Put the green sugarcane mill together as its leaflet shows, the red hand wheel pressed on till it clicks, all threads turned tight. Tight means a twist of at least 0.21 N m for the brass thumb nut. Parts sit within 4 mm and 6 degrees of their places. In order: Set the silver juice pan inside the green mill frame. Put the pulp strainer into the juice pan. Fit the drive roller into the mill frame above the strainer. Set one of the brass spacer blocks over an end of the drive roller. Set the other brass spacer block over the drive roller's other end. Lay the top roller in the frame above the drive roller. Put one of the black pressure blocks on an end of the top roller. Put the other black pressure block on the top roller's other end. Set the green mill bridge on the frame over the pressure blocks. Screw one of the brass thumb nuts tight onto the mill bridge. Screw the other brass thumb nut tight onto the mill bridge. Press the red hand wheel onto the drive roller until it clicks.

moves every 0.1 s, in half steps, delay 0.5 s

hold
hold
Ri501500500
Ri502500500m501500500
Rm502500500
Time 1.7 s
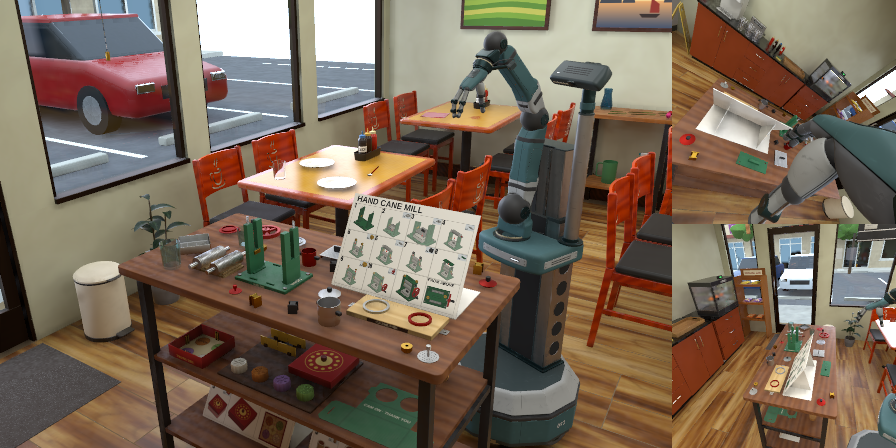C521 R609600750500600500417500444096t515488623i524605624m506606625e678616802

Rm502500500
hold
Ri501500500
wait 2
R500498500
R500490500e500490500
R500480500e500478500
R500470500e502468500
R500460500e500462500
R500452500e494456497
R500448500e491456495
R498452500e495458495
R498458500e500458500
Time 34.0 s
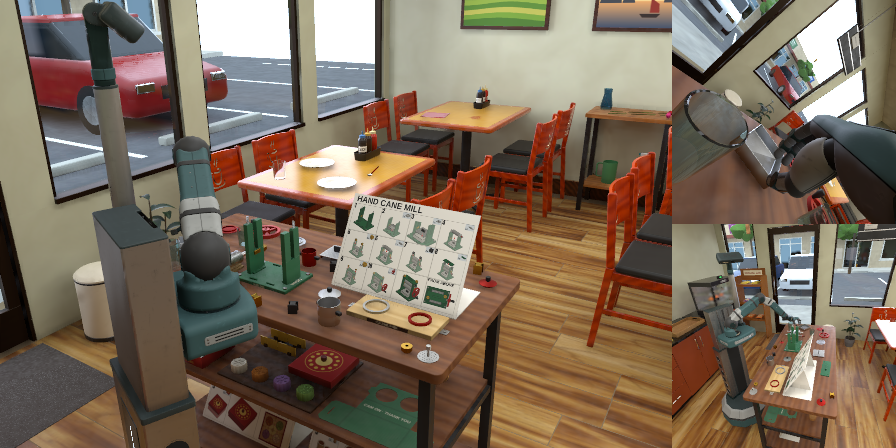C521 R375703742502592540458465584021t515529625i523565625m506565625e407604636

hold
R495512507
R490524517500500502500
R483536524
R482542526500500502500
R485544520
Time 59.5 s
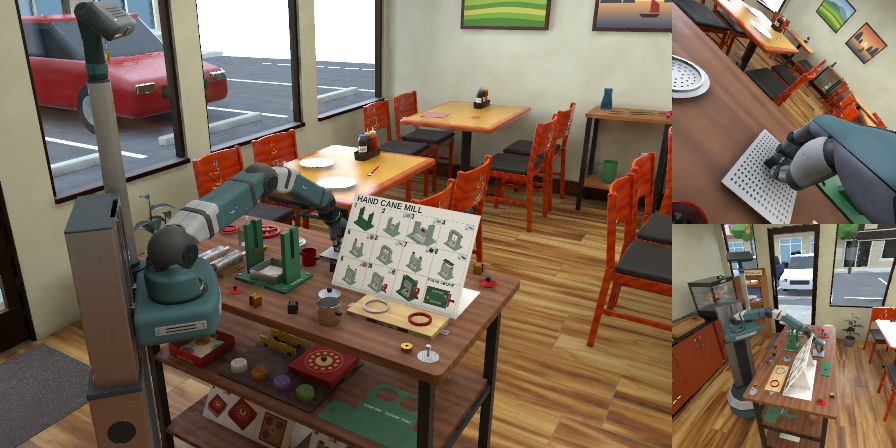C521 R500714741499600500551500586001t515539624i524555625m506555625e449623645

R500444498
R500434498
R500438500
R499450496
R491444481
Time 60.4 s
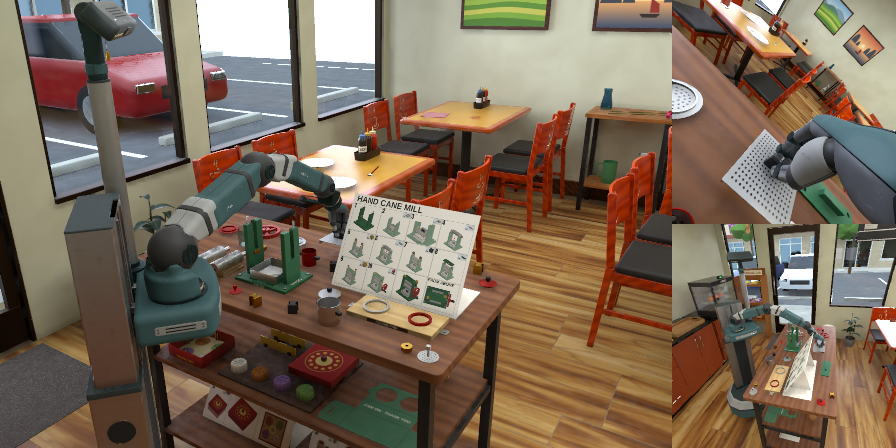C521 R500699740499600500551500586001t515540624i524556625m506555625e447613643

R466430423498502502500
R466430423
R466430423498502502500
R468432425
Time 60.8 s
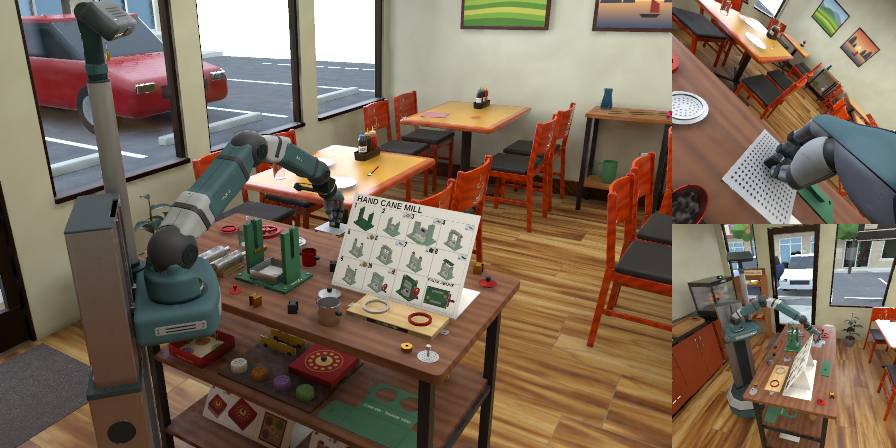C521 R495684730500600501552499586001t515540624i524556625m506555625e443594634

R469436429500502500500
R475448442
R484462457498502502500
R491480477
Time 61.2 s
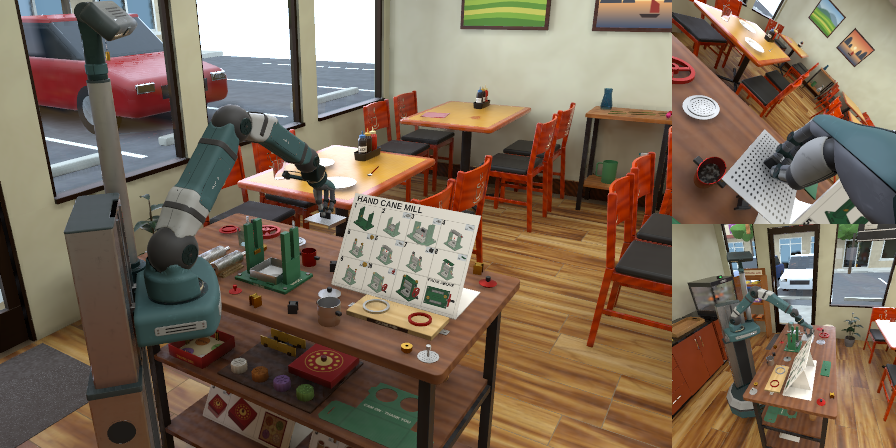C521 R488670713499600501553500585001t515540624i524556625m506555625e435576620

R495492489
R499496496
hold
hold
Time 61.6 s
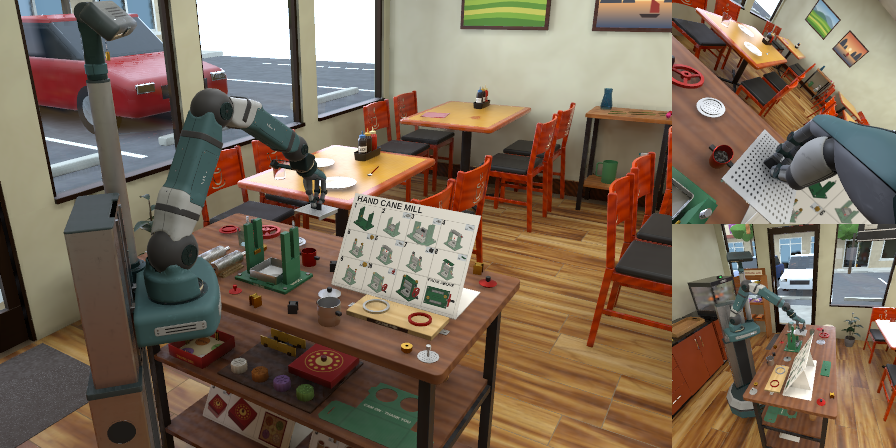C521 R482659701500600501554499584001t515540624i524556625m506555625e429567607

hold
Rt501516494i498491496
B491500500
B477500500
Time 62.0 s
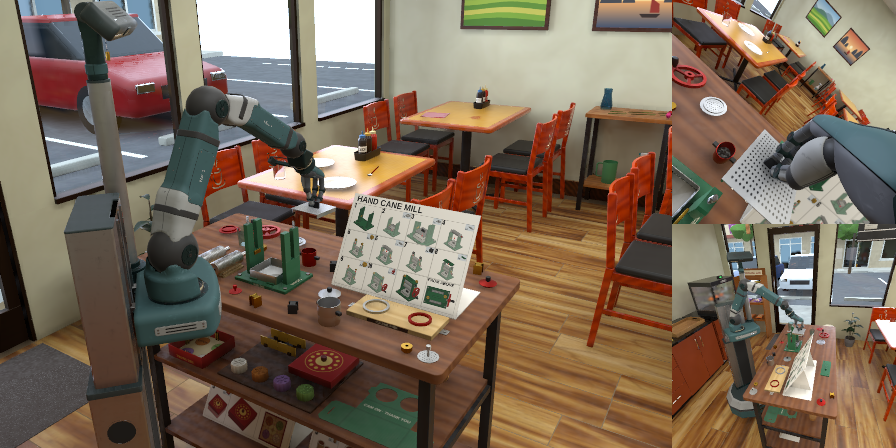C521 R482657700499600500554500584001t515540624i524556625m506555625e428566606

B461500499
B451500499
B445500499
B445500499
B451500500
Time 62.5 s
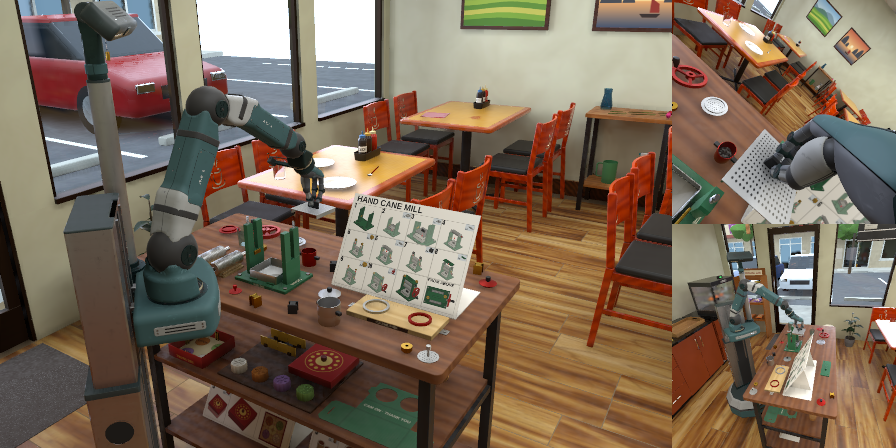C521 R478658699499600500554501584001t515539624i523555625m506555625e424566605

B462500500
B478500500
hold
R506502503
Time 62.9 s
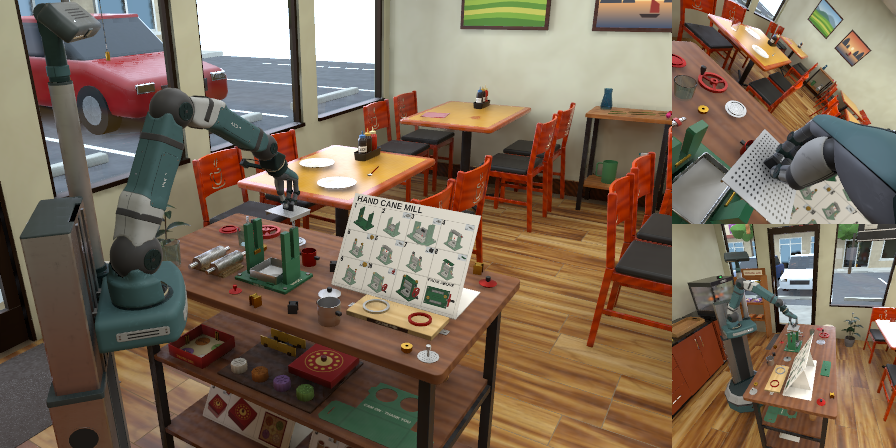C521 R457657692499600500554500584001t515539624i523555625m506555625e403566599

hold
hold
hold
hold
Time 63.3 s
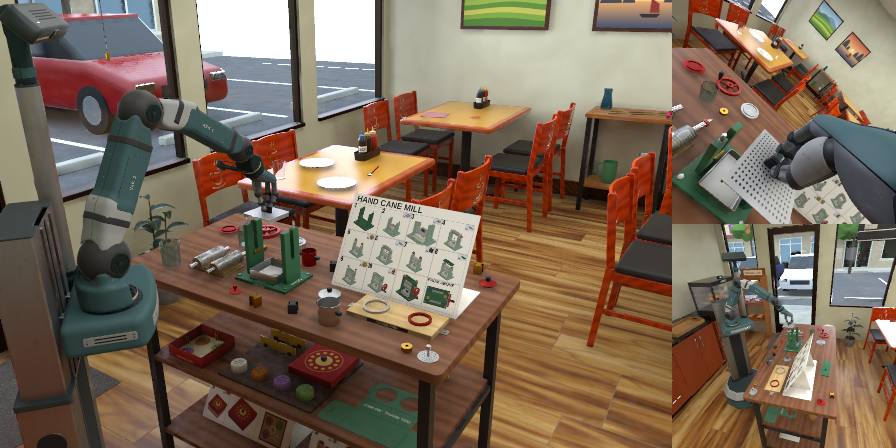C521 R446657689499600500554500584001t515539624i523555625m506555625e392566595

hold
hold
R498500500
R494502497
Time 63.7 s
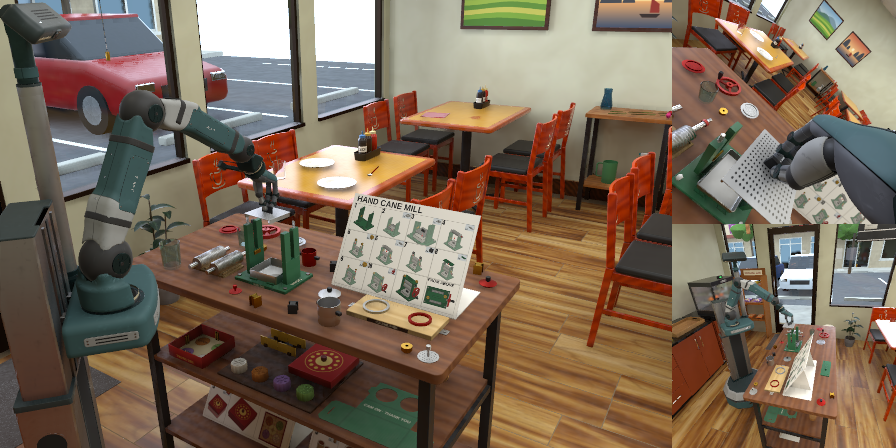C521 R446657689499600500554500584001t515539624i523555625m506555625e393566596

R480512495504498499500
R470526496506496497500
R476546501504496497500
R488562511502496498500
R502576516
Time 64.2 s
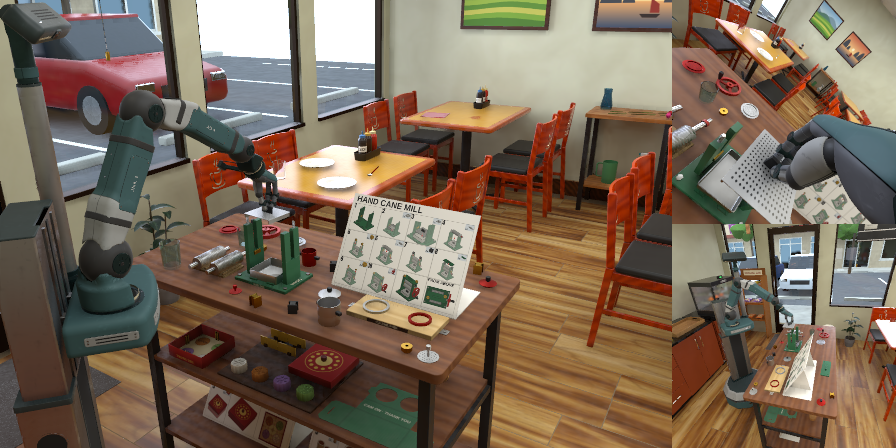C521 R446658690499600500554500584001t515539624i523555625m506555625e393566596

R509582521
R513586522
R513588522
R513586520
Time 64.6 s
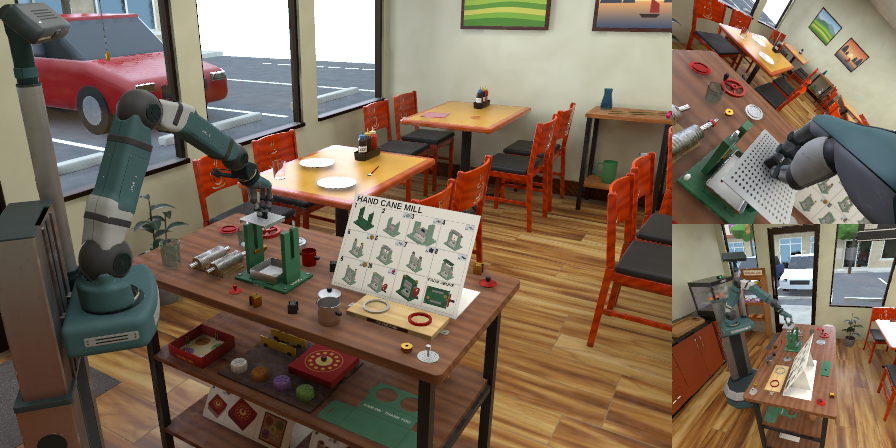C521 R442665689501600503552497586001t515539624i523555625m506555625e393567598

R513582520
R512572518
R508556513
R505532507
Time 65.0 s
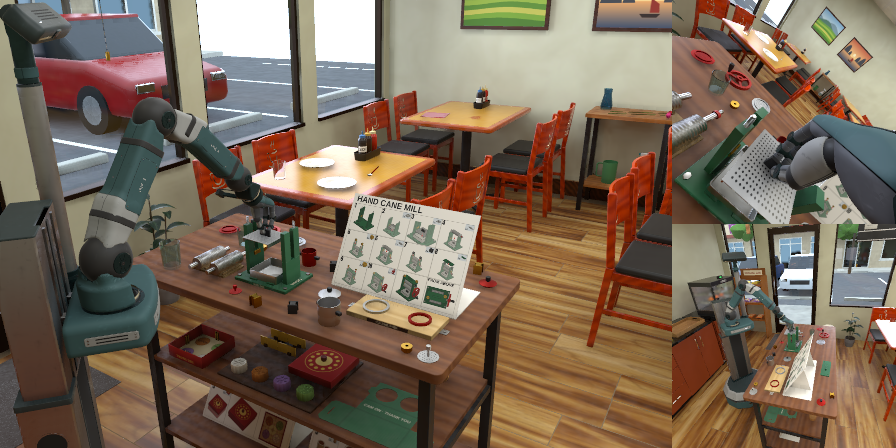C521 R444683694501600503551497586001t515539624i523555625m506555625e399575609

R504514503
hold
hold
hold
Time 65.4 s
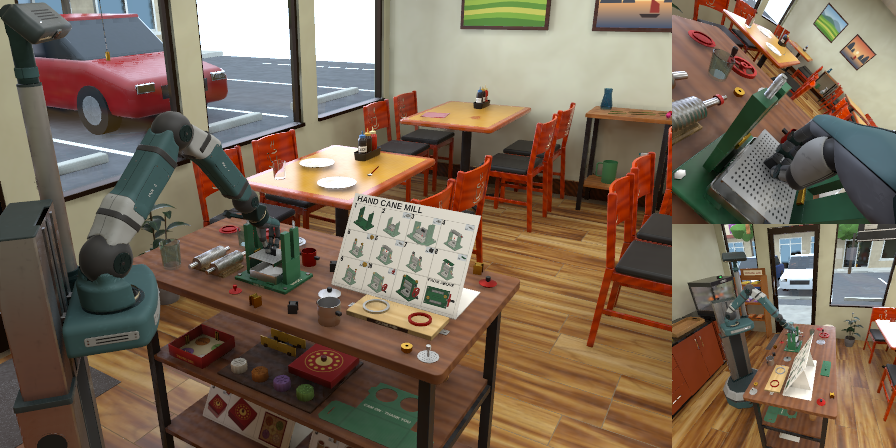C521 R446699698501600503551497586001t515539624i523555625m506555625e404585618

hold
hold
hold
R500502498502502500500
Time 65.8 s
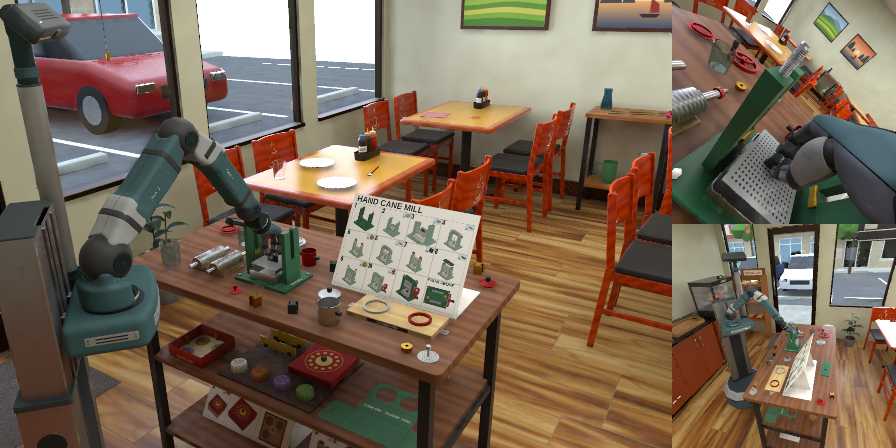C521 R447703699501600503551497586001t515539624i523555625m506555625e405586619

R501510496
R501520496
R500528498
R500530498
R500526500
R500518500
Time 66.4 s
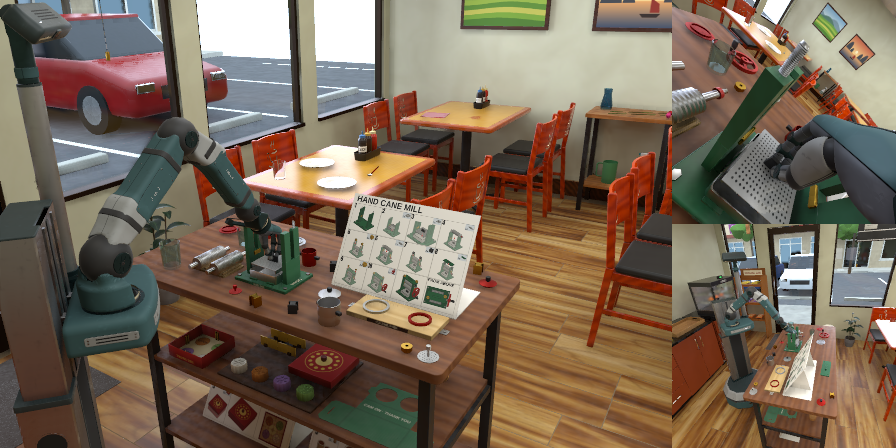C521 R447703699501600504552496585001t515539624i523555625m506555625e405587619

R500510500
hold
hold
R500502500t500508497i499495498m500496498
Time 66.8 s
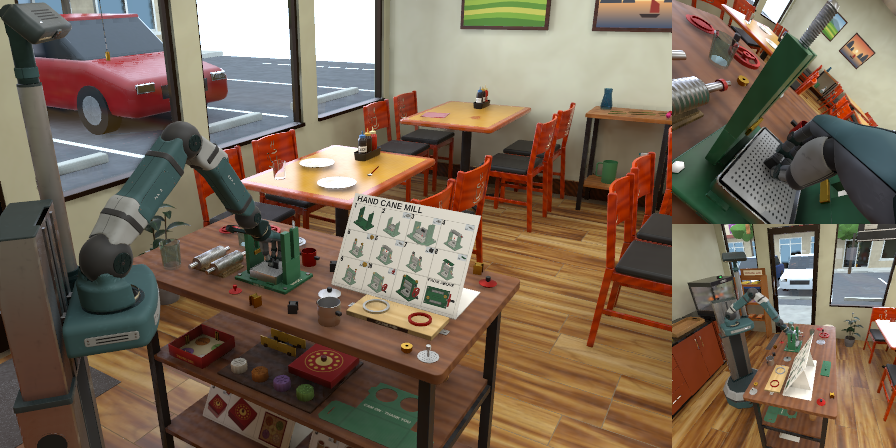C521 R447709698501600504552496585001t515539624i523555625m506555625e406590621

Rt499500500i500499500m500499500
Rt500498500i500502500m500502500
Rt500496500i500504500m500504500
Rt500491500i500509500m500510500
Rt500491500i500509500
Rt500494500i500505500m500506500
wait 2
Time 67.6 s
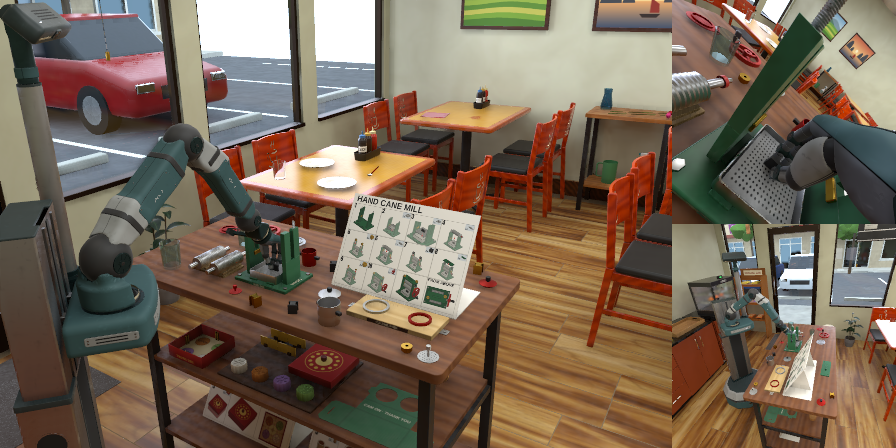C521 R447711698501600504552496585004t515537624i524557625m506556625e407591622

hold
R500488500
R500474500t500494500i500507500m500506500
R500450498t500483500i500517500m500517500
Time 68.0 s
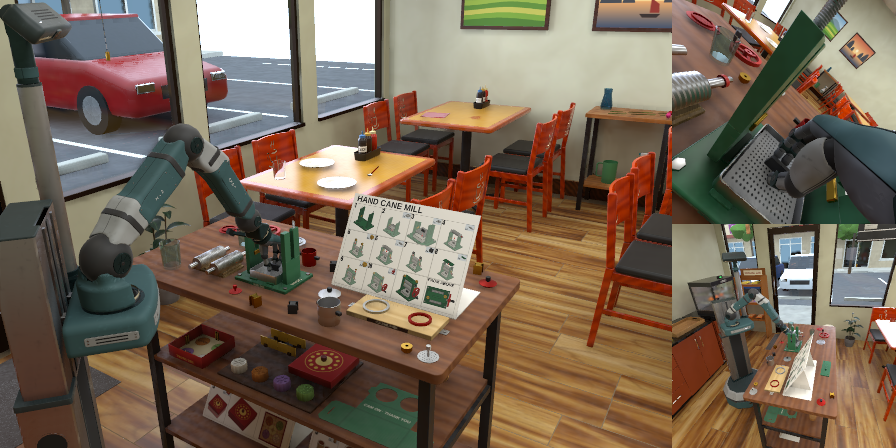C521 R447711698501600504552496585021t515529624i524565625m507565625e407591622

R500432498
R500430500
R500438500
R500444500
R500442500
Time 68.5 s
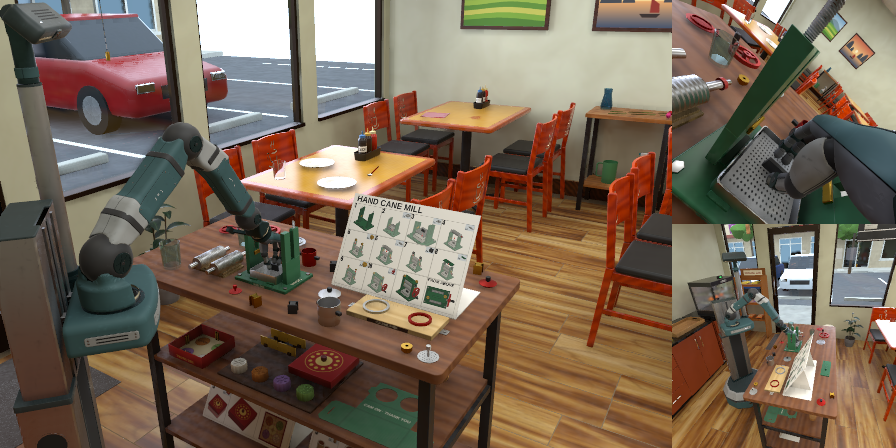C521 R447707698501600504552496585027t515526624i524568625m507568625e405588620

R500440500
R500436500
R495420505500500502500
R486402512502500502500
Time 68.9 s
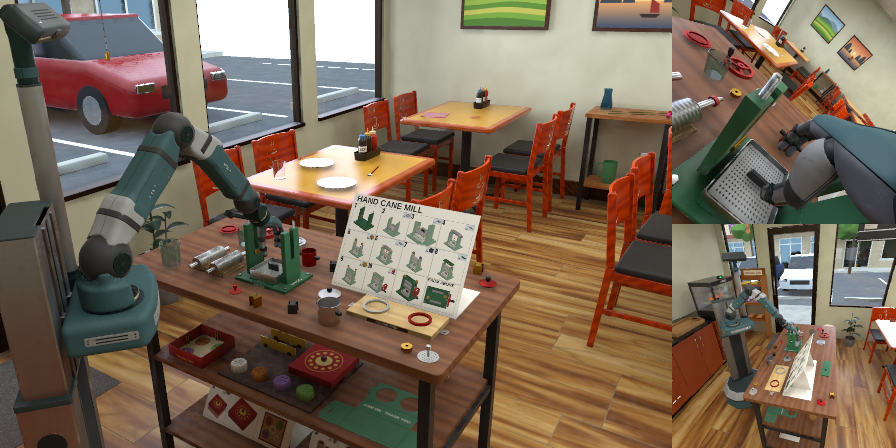C521 R447693698501600504552496585055t515512624i524582625m507582625e402580614

R472400527503498504500
R458410539503498504500
R442430555505498507500
R433450564507498509500
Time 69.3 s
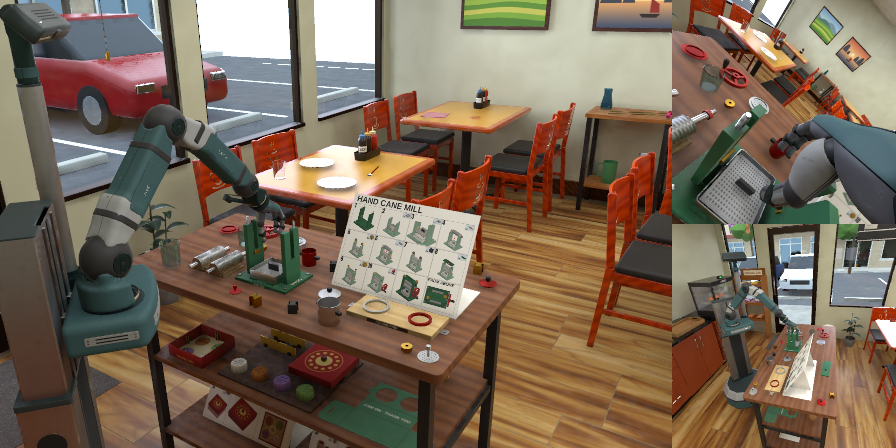C521 R447680699501600504552496585055t515512624i524582625m507582625e398575608

R431466565507498509500
R433478562507498509500
R435484560507498507500
R437484560507498507500
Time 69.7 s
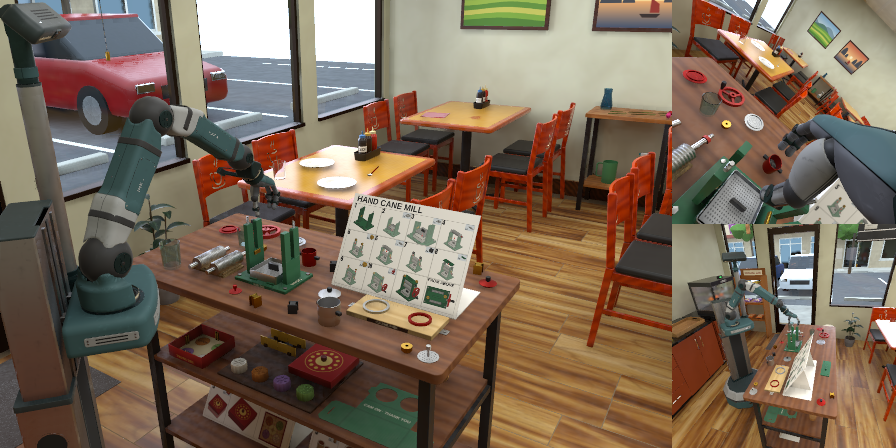C521 R440660705498600507551495586055t515512624i524582625m507582625e393570605

R438482558507498509500
R438484556505498509500
R436482558505498509500
R438484558507500509500
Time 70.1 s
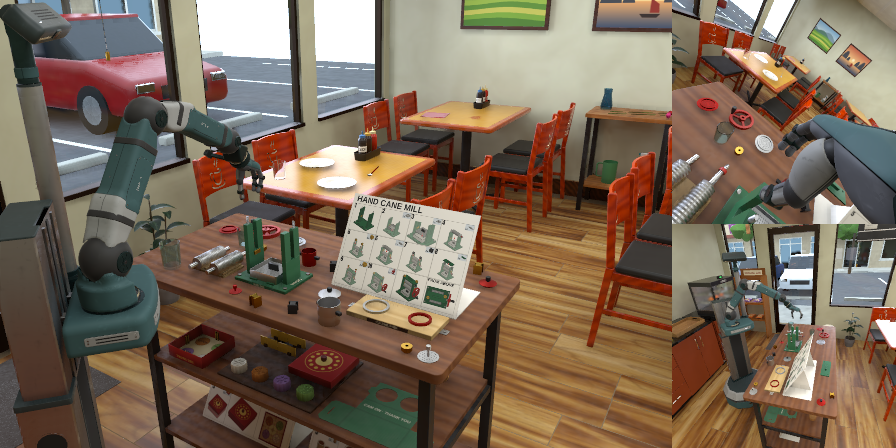C521 R426653718491599511550495586055t515512624i524582625m507582625e389573609

R438484556507500509500
R440484553505500509500
R452486544505500509500
R465490534
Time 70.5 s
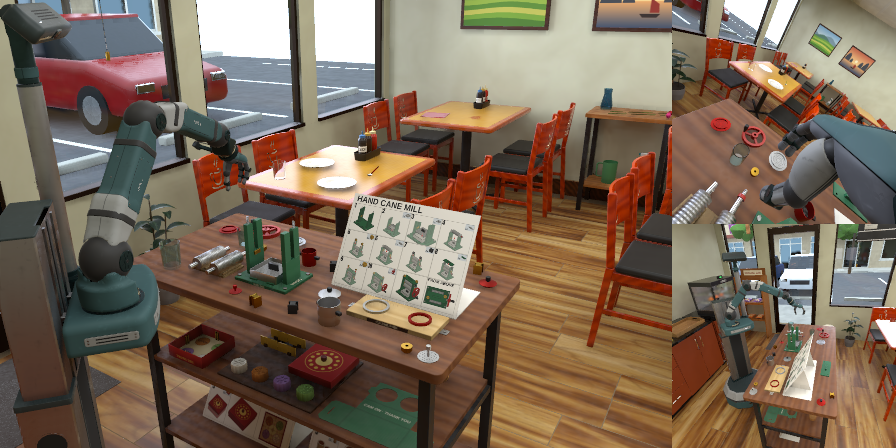C521 R413650731485598514549495587055t515512624i524582625m507582625e386576616

R479494519
R489498507502500502500
R496498501
hold
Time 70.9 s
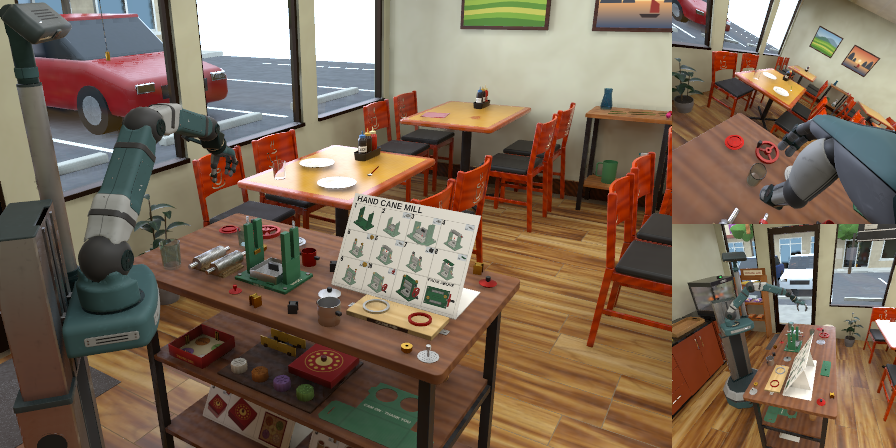C521 R401646743479596518550495587055t515512624i524582625m507582625e384582622

hold
hold
B500500497
B500500489
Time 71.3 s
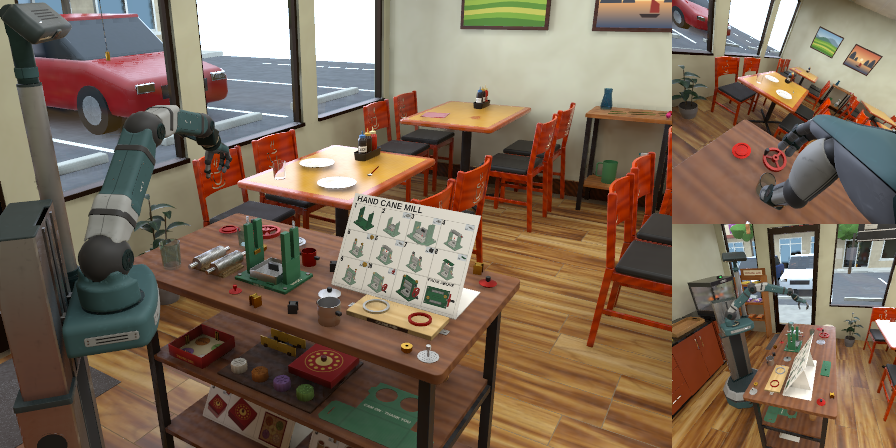C521 R397645746477595519550495586055t515512624i524582625m507582625e383583624

B500500477
R504500499 B500500465
B500500454
B500500445
R502500498500500500500 B500500437
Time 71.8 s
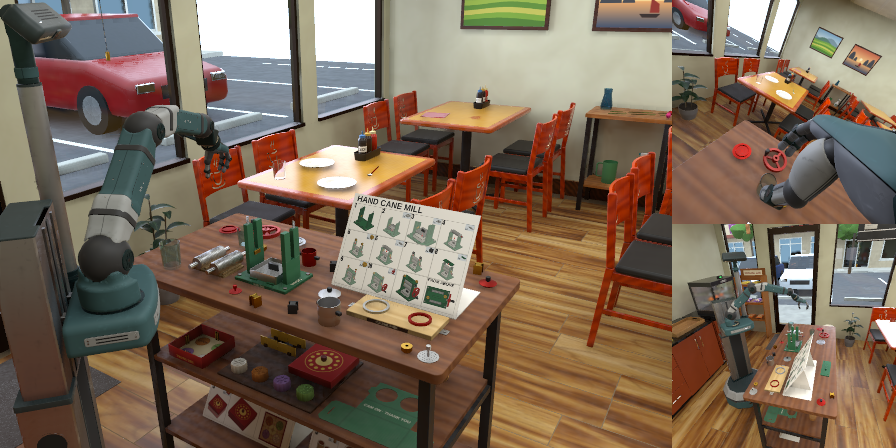C521 R398645746477595520550494586055t515512624i524582625m507582625e383583623

B500500430
B500500424
B500500421
B500500420
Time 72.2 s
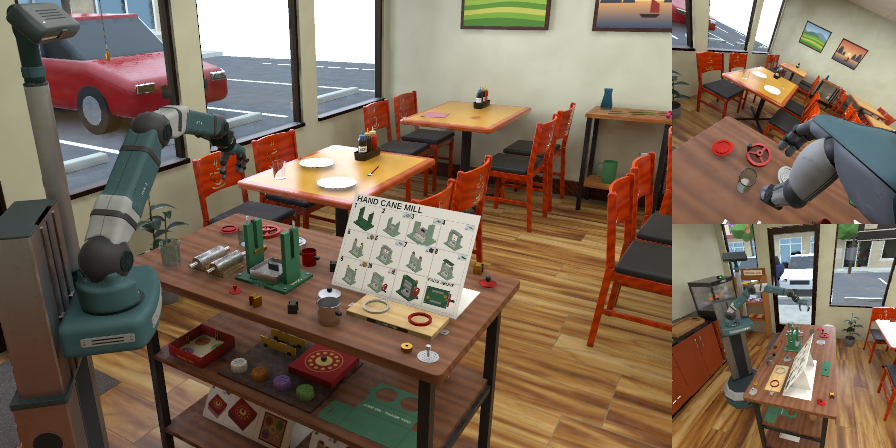C521 R419645741480595522560494580055t515512624i524582625m507582625e392583619

B500500421
B500500423
B500500427
B500500433
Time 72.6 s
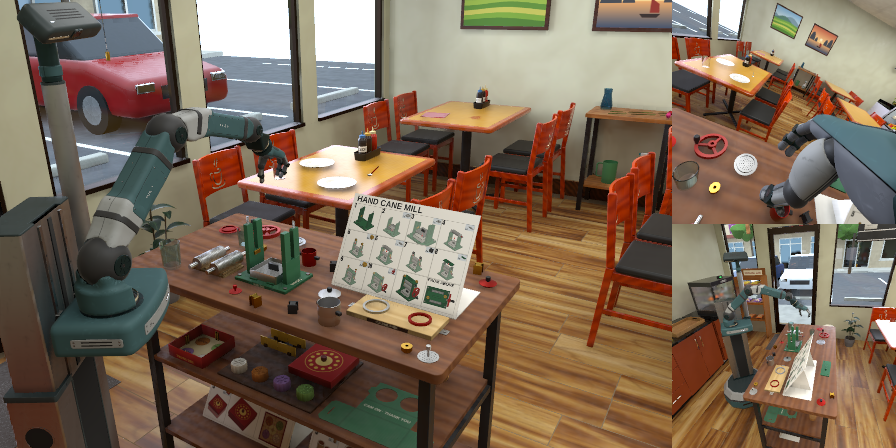C521 R456645724485595526575494566055t515512624i524582625m507582625e404583611

B500500441
B500500450
R500498500 B500500460
B500500471
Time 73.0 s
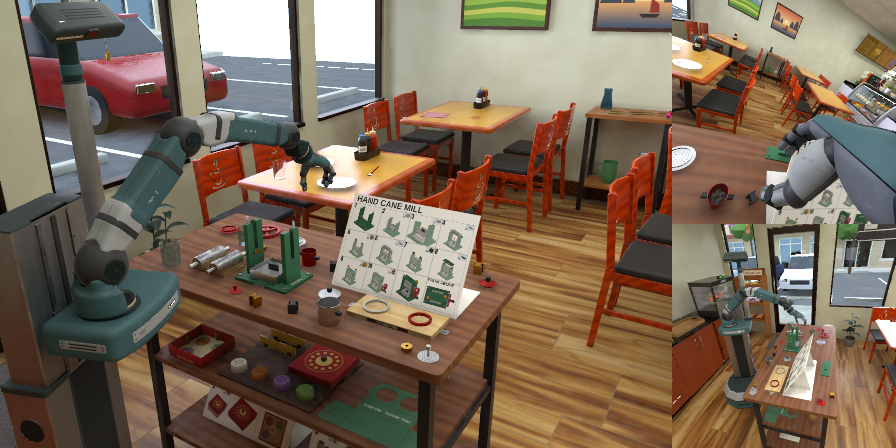C521 R491645697491595529588494547055t515512624i524582625m507582625e415583599

R498500502 B500500484
R497500504
R498500502 B497500498
B492500497
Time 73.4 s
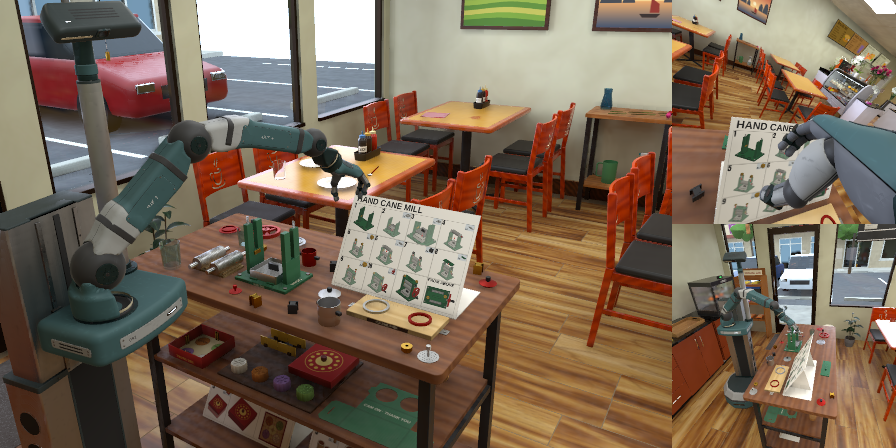C521 R512645673496595530595494531055t515512624i524582625m507582625e420583590

B487500494
B482500492
B478500490
B473500488
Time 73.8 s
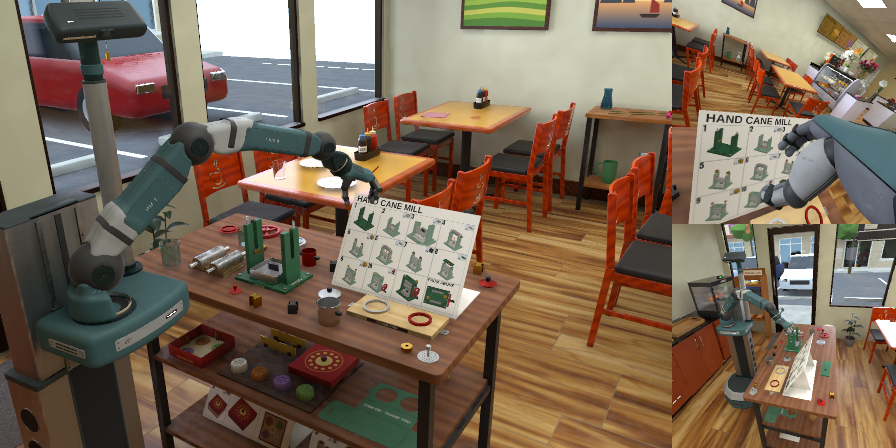C521 R517645667497595530596494527055t515512624i524582625m507582625e421583588

B469500485
B464501483
B460501481
B456501480
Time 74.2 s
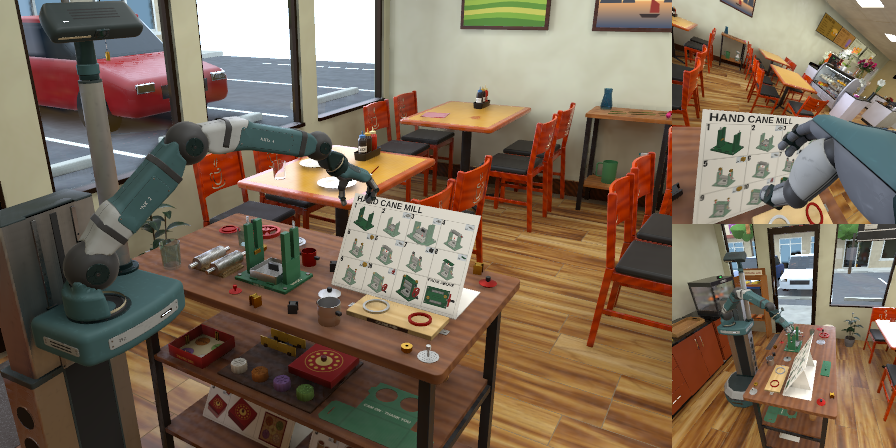C521 R513645666497595530597495526055t515512624i524582625m507582625e415583590

R500498500 B453501479
B449501476
B445501475
R498500500 B442501473
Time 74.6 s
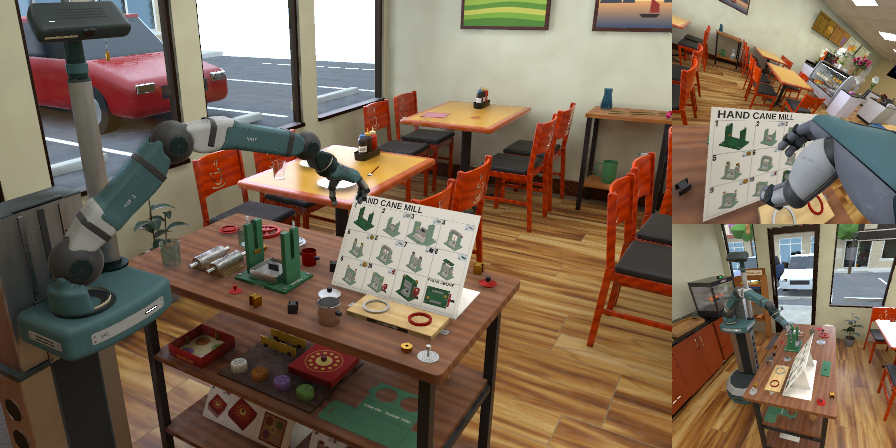C521 R506645665499595530598495521055t515512624i524582625m507582625e404583594

B439502471
B436502470
B434502470
B431502470
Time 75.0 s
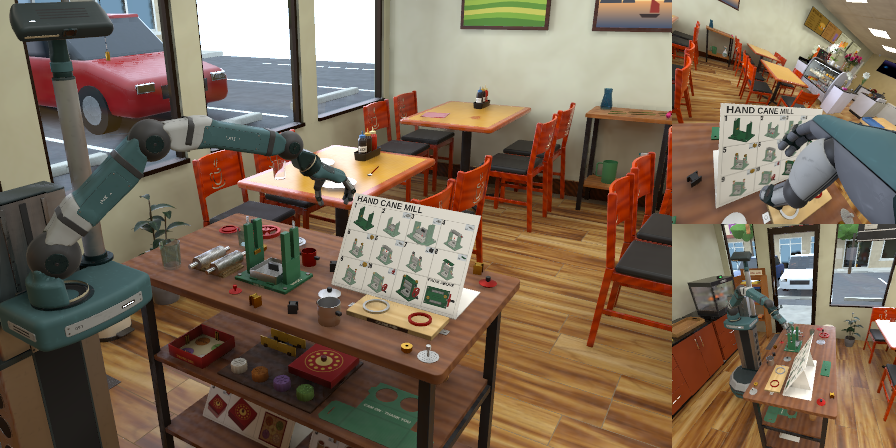C521 R495645666501595530599495515055t515512624i524582625m507582625e387583602

B429502467
B427502467
B426502466
B425503465
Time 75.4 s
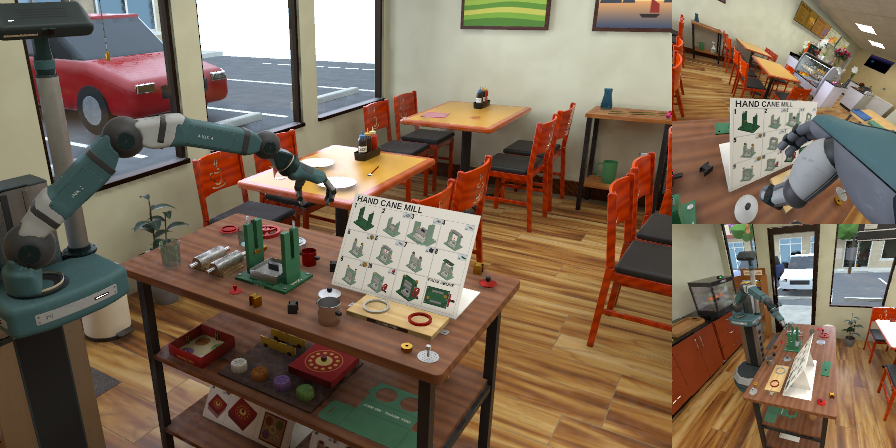C521 R481645667503595530600495506055t515512624i524582625m507582625e368583612

B424503464
B423503466
R500500500 B423503466
B423503465
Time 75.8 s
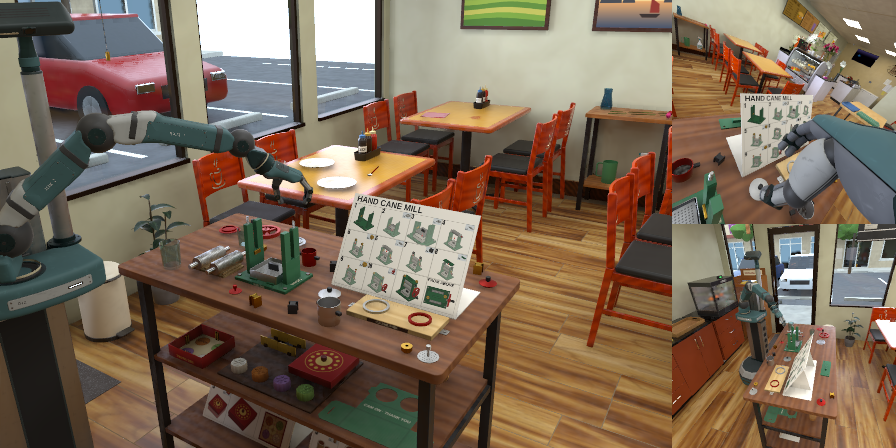C521 R464645670506595529600494496055t515512624i524582625m507582625e347583627

B423503466
B424502466
B425502466
B426503465
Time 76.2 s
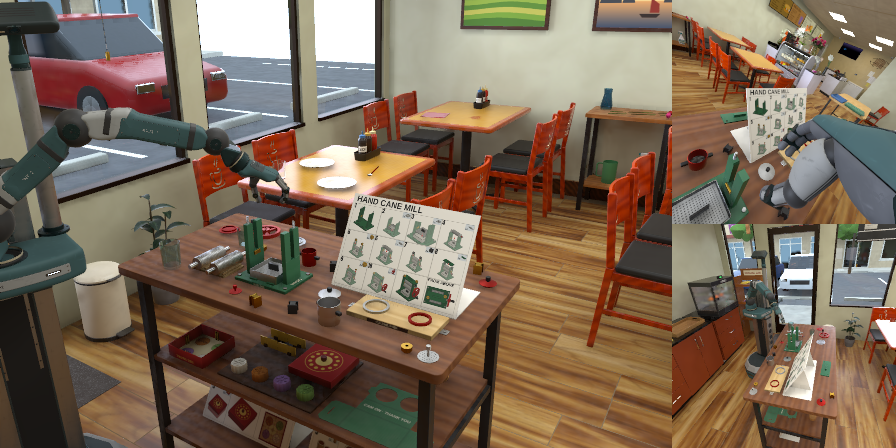C521 R448645674510595528599494486055t515512624i524582625m507582625e326583644

B427503466
B428502469
B431502470
B433502469
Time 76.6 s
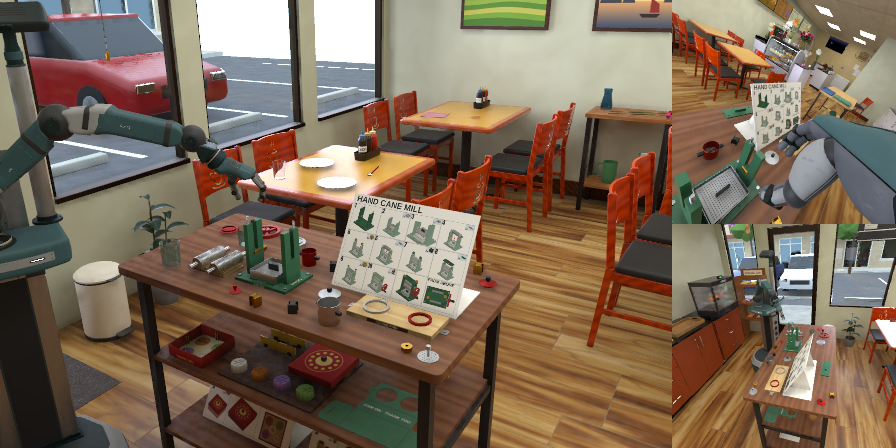C521 R431645681512595527597494476055t515512624i524582625m507582625e307583664

B436502470
B439502472
B442502473
B444502476
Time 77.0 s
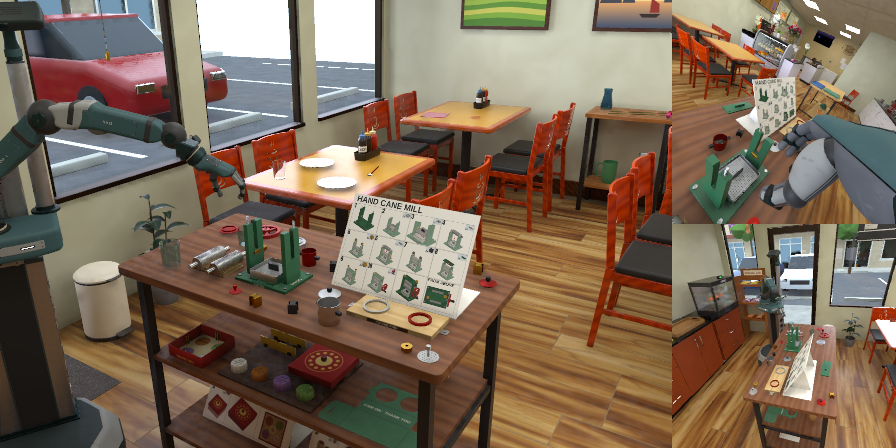C521 R416645689515595526594494466055t515512624i524582625m507582625e291583684

B448501478
B451501480
R479492475 B456501479
B460501478
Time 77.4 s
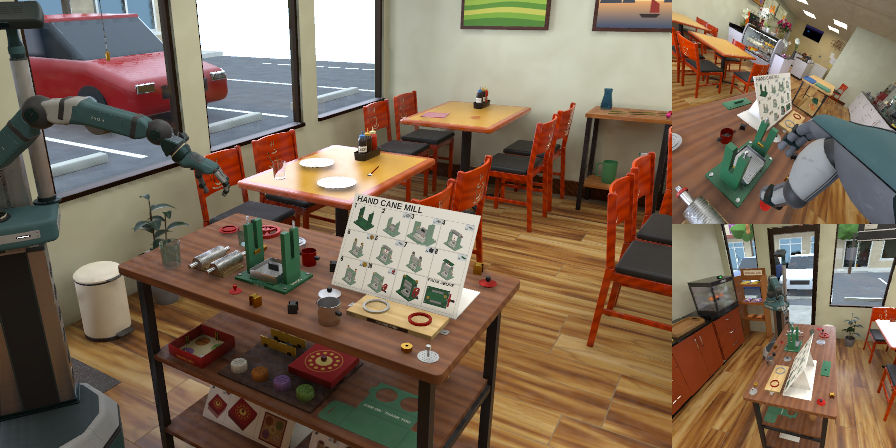C521 R406645696517595524590494458055t515512624i524582625m507582625e279582702

B464501483
R493498495 B468501487
B473501488
B478501491
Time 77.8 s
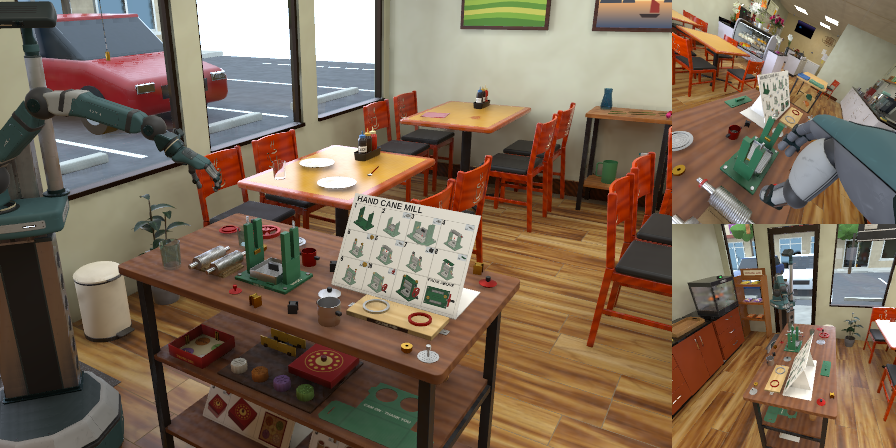C521 R395644706519595523587494452055t515512624i524582625m507582625e267579718

B482501493
B487501495
B491501496
hold
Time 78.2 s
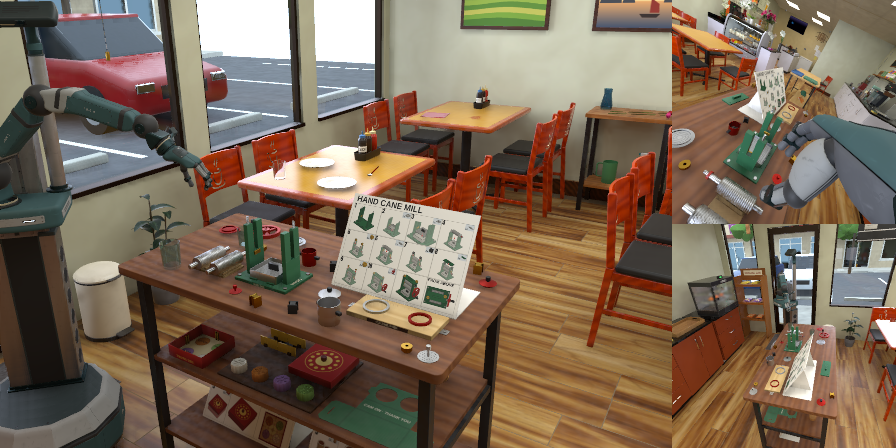C521 R389645711520596522585494447055t515512624i524582625m507582625e262579729

hold
R494502487
hold
hold
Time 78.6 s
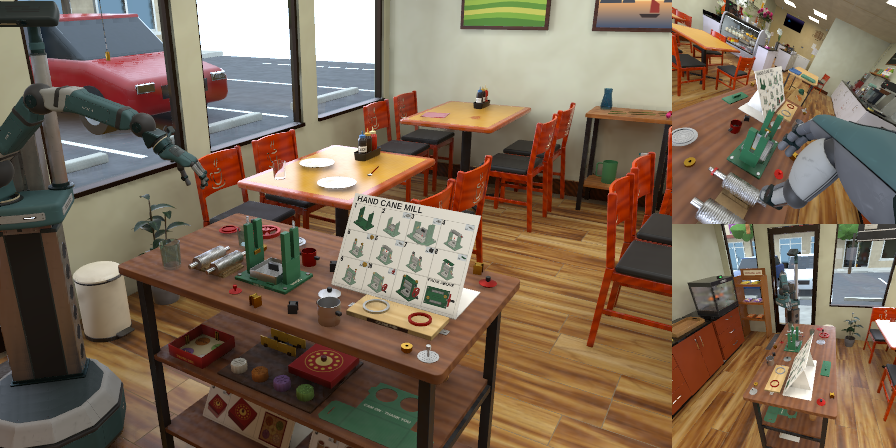C521 R387645714520596521584494445055t515512624i524582625m507582625e260579734

hold
hold
hold
hold
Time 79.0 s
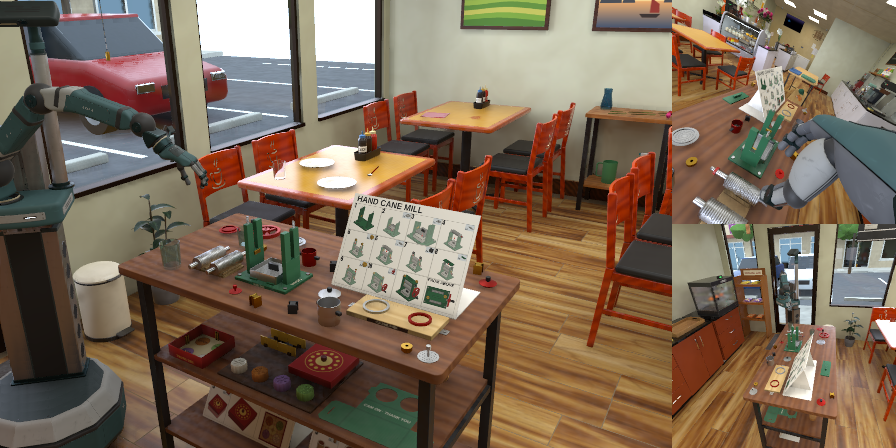C521 R387645714520596521584494445055t515512624i524582625m507582625e260579734

hold
R496520487
R500544486
R508572485502500498500
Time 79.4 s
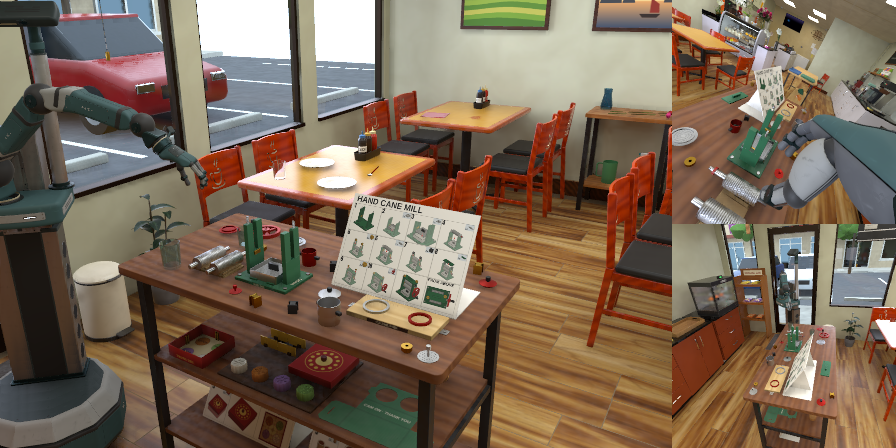C521 R387645713520596521583494445055t515512624i524582625m507582625e260579734

R512592483502502498500
R515606482502502498500
R517608482502502498500
R517608482503502496500
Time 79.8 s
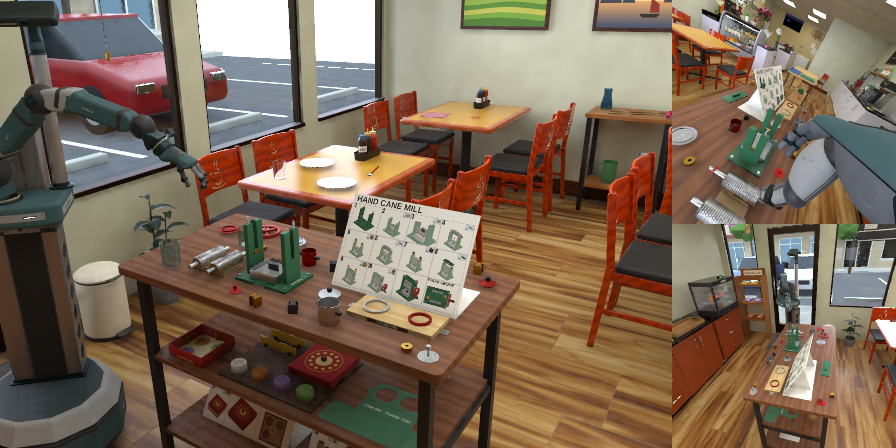C521 R388649713520596521583494445055t515512624i524582625m507582625e262581733

R515606482503502496500
R515604482
R515598482502502498500
R508580485
